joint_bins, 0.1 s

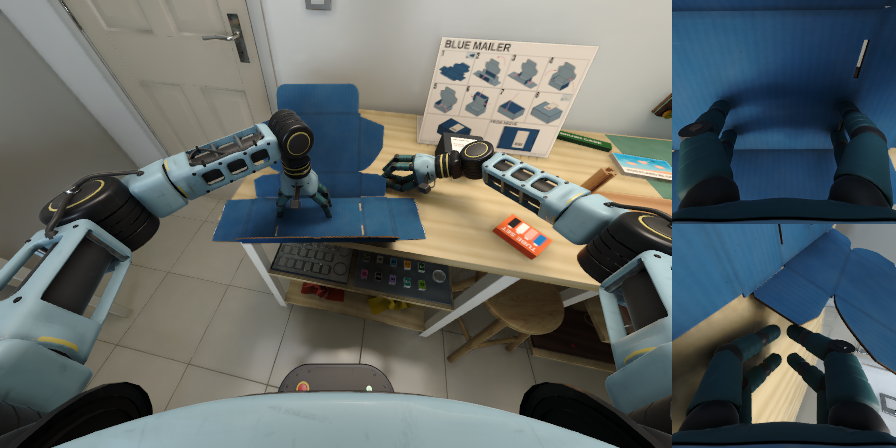R joints 72 45 -84 66 143 -49 -80, 629 -149 831, 30 83 -47, 17 44 88, 5, tips 19 -11 131, 19 11 131, -19 11 132, -19 -11 131. L joints 78 25 -79 86 77 -93 -32, 518 82 815, 5 0 -100, 0 100 0, 112, tips 19 64 131, 19 -64 131, -19 -64 131, -19 64 131. Torso joints 574. Base. Head 0 53. Camera 127 -1 1266, 60 0 -80, 0 -100 0

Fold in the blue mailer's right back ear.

130 136 128 140 123 124 131 14 128 128 128 128 128 128 128 128 128 128 128 128 128 128 128 128 128 128 128 224 128 128 128 128 128 128 128 128 128 128 128 128 128 128 128 128 128 128
